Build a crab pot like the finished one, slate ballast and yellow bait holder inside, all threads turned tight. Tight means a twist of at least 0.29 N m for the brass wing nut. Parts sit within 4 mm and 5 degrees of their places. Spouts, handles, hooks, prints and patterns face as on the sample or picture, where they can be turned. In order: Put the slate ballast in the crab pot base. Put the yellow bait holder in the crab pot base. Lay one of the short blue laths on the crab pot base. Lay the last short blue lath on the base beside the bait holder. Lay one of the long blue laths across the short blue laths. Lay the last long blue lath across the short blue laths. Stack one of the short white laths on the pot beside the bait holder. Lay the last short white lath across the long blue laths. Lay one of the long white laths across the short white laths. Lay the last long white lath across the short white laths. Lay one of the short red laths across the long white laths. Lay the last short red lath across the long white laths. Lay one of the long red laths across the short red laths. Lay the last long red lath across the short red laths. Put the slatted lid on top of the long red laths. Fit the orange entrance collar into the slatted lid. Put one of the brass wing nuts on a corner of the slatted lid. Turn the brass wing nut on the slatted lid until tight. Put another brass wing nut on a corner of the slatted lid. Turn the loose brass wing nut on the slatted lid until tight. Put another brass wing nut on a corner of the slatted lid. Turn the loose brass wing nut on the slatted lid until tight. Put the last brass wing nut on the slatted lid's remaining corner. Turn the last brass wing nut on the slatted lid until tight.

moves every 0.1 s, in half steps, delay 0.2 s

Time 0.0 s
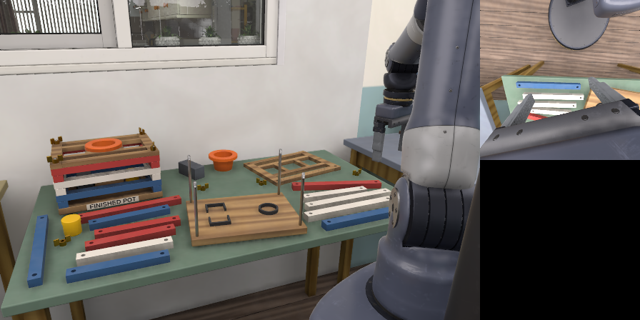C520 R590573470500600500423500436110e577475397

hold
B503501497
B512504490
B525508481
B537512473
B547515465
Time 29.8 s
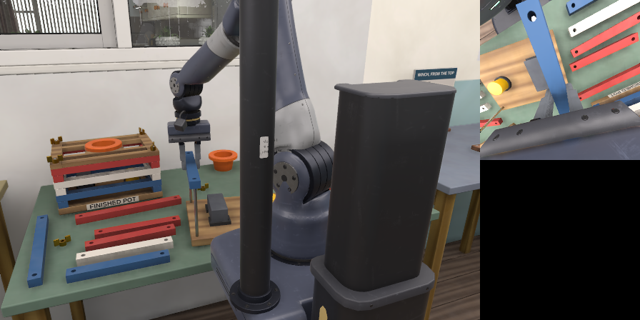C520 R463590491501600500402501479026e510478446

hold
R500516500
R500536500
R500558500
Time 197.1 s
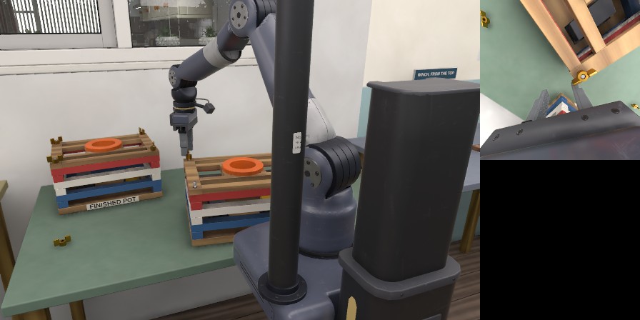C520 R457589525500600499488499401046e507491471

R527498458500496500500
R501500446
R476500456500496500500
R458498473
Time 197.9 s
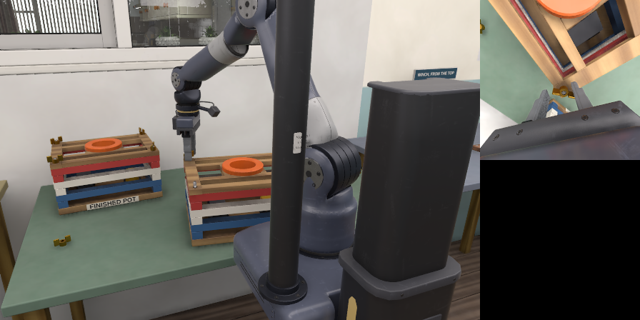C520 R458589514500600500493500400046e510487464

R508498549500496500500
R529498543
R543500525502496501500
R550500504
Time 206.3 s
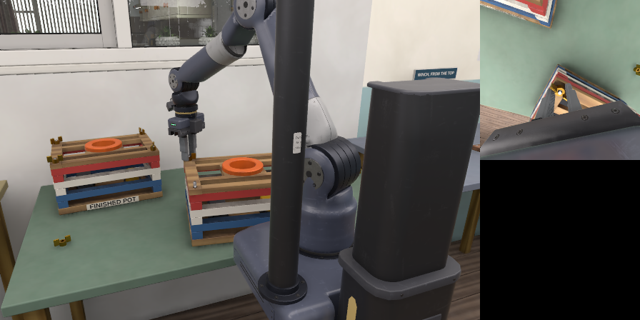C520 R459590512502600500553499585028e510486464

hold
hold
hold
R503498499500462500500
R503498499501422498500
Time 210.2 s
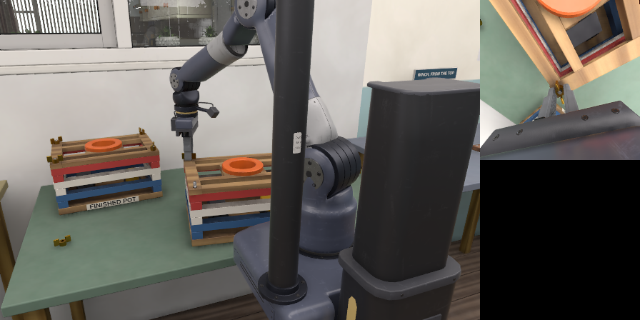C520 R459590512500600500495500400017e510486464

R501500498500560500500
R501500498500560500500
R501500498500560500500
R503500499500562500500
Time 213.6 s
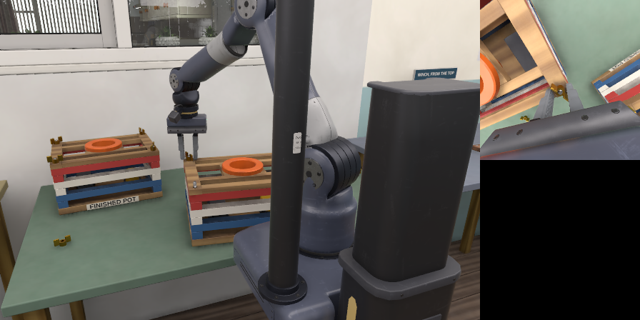C520 R459590512501600500400501496032e510486463

R503482499502500501500
R499462497
R484442487500506500500
R465434477500512500500
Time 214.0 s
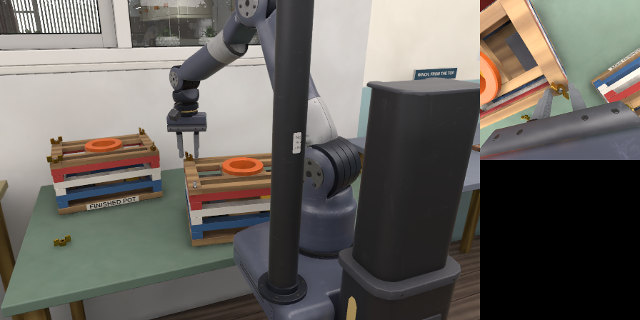C520 R459587512500600501400500496034e511486463

R437470460500520500500
R412514444500528500500
R401544438500530500500
R403550439499530502500
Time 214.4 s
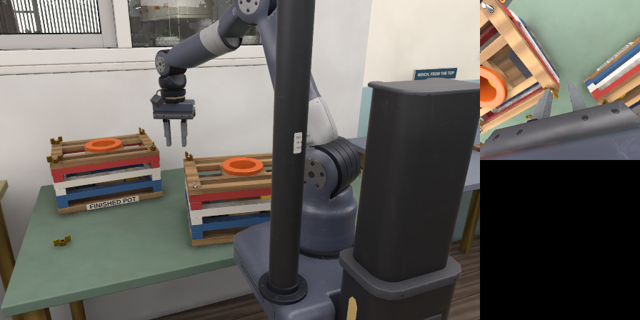C520 R451578507500600501400500505034e510484459

R405554440499532502500
R407554441499532502500
R403554439501530503500
R405552440501530503500
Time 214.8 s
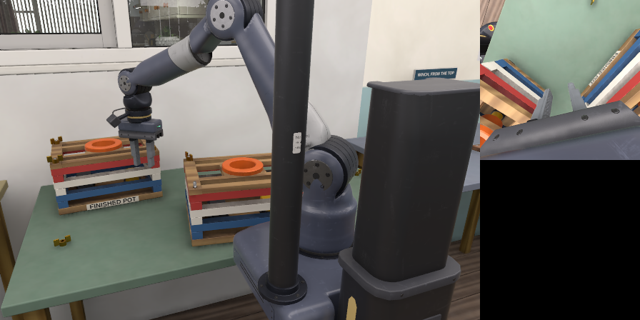C520 R428590492501600500405501531034e495492458

R405554440499530502500
R405554440499530502503
R405554440500532500500
R407552441502530501500
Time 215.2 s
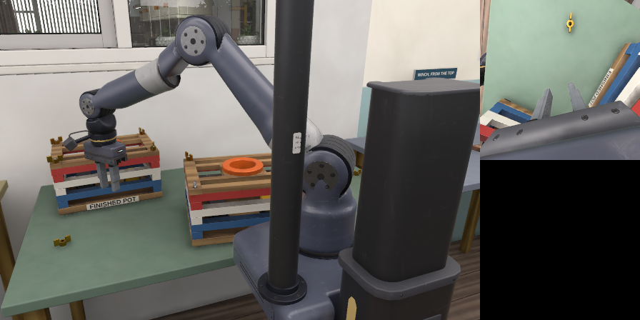C520 R409600481501600500413501549034e480504455

R414548445501528503500
R424542451499524502500
R444530465499518502500
R466518479499512502500
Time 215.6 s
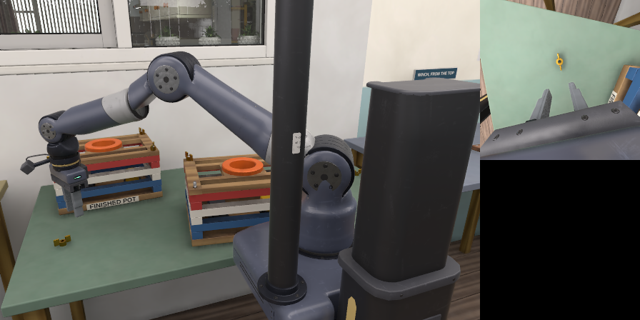C520 R389612468501600501426500567037e465521450

R483508489
R497502496
hold
hold
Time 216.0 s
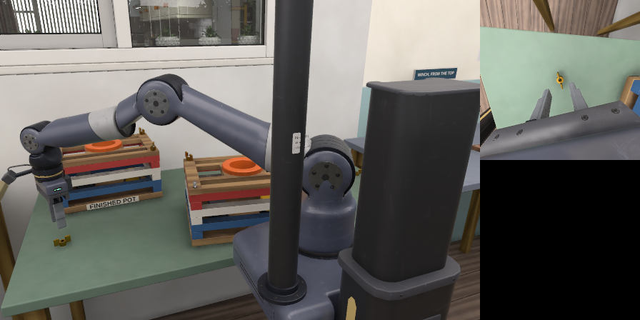C520 R380617462501600500433501574037e459533448

R502514501502502501500
R502534501
R503552499
R503558499499500502500
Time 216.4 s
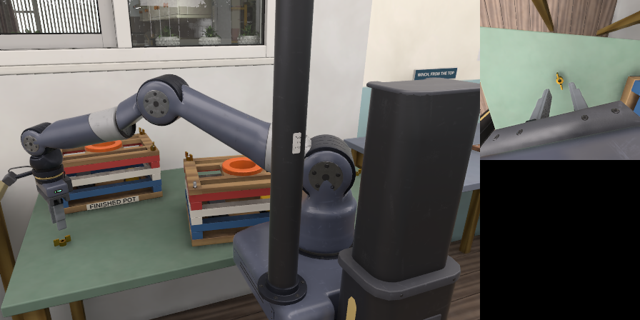C520 R380619462501600501433500574037e459533448

R503548499
R502534501
R502516501
hold
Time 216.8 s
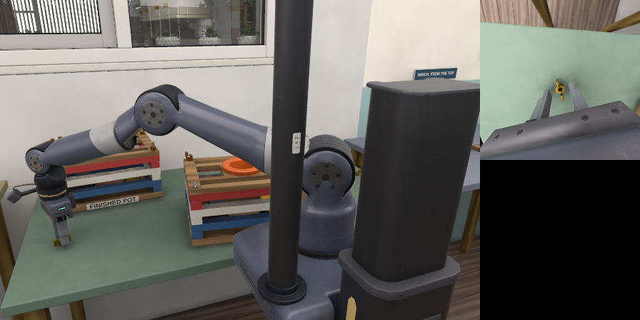C520 R380630462500600500433500575037e457539448

hold
R501498498500500500477
hold
R503498499
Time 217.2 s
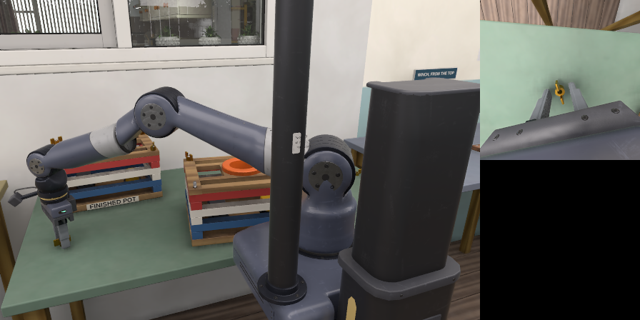C520 R380632462500600500433500575037e457540448

hold
hold
hold
R503498499500500500496
hold
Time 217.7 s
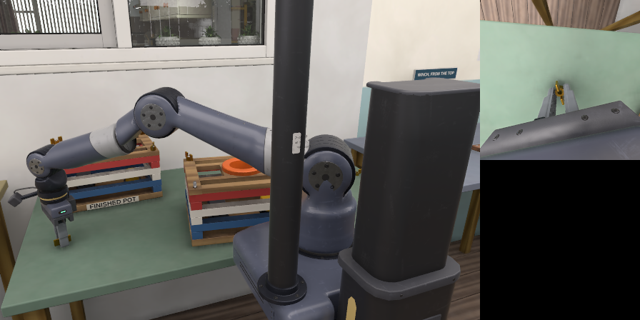C520 R380632462500600500433500575017e457540448

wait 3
R502484501
R503466499
R503444499
R503426499
R503416499
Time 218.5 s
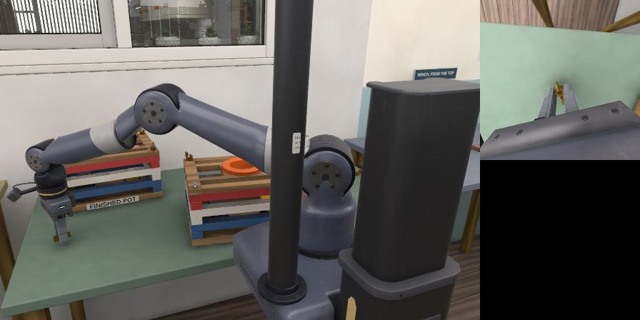C520 R380629462500600500433500575017e457538448

R503420499
R500436500
R500458500
R503480499501500498500
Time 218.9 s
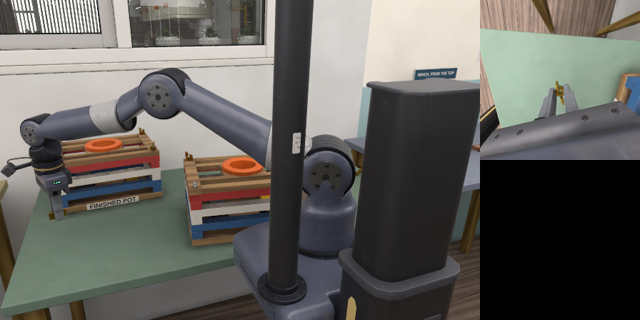C520 R381612462500600500433500574017e460530447

hold
R503498499
hold
hold
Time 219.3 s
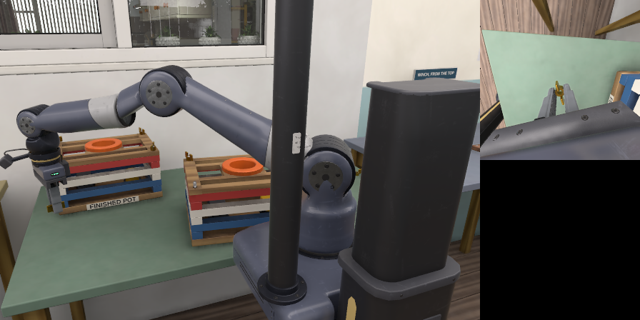C520 R380607462501600501433500575017e461528447

B498494500
B494483500
B489471500
B486461500
B483453500
B480446500
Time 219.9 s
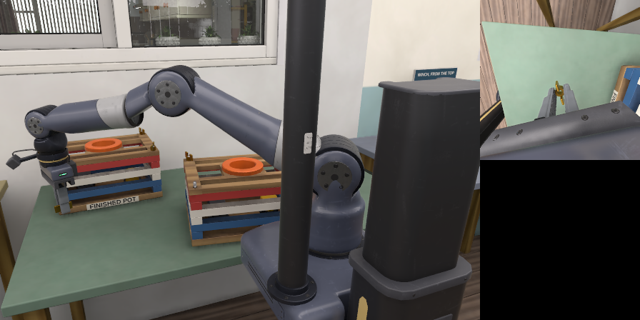C520 R387607462501600501433500574017e468528447

B479442500
B479440500
B478440500
B479443500
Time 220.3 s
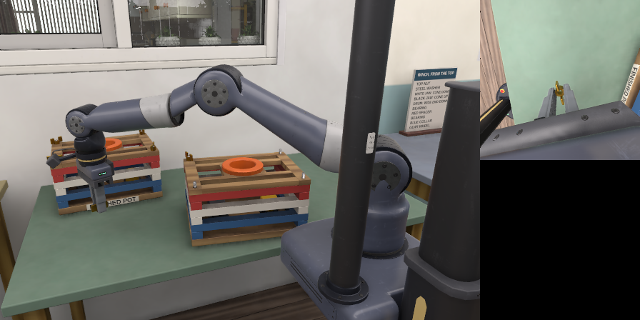C520 R411607462501600501433500574017e492528448

B482450500
B485457500
B488467500
B491477500
